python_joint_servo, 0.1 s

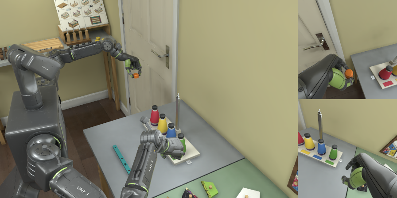R joints 75 56 -71 117 65 -64 60, 488 -143 147, -4 31 -95, 99 14 1, 11, tips 15 29 124, 16 66 124, 7 43 73, -10 40 65, -21 39 59. L joints 88 86 -76 95 97 -58 33, 498 436 214, 11 -45 -89, -96 -26 1, 14, tips 16 -27 124, 15 -68 125, 7 -44 68, -10 -42 60, -21 -40 54. Torso joints 362. Base. Camera 196 -945 978, 22 81 -55, 96 -28 -3
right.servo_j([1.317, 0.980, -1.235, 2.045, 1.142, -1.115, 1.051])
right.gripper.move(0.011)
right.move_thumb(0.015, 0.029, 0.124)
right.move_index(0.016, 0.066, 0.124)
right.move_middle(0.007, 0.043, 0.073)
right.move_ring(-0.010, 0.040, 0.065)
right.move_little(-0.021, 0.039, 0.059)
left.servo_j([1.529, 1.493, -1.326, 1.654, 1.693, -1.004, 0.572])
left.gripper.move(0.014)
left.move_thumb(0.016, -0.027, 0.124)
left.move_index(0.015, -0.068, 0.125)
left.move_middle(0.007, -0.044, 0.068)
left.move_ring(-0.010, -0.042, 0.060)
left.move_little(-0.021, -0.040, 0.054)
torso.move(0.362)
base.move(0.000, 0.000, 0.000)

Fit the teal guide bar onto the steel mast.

right.servo_j([1.274, 0.955, -1.284, 2.188, 1.002, -1.135, 1.230])
right.move_thumb(0.015, 0.028, 0.125)
right.move_index(0.016, 0.067, 0.125)
right.move_middle(0.007, 0.043, 0.074)
right.move_ring(-0.010, 0.040, 0.066)
right.move_little(-0.021, 0.039, 0.060)
left.servo_j([1.531, 1.493, -1.324, 1.653, 1.692, -1.006, 0.573])
left.gripper.move(0.000)
left.move_thumb(0.016, -0.032, 0.123)
left.move_index(0.015, -0.063, 0.124)
left.move_ring(-0.010, -0.042, 0.059)
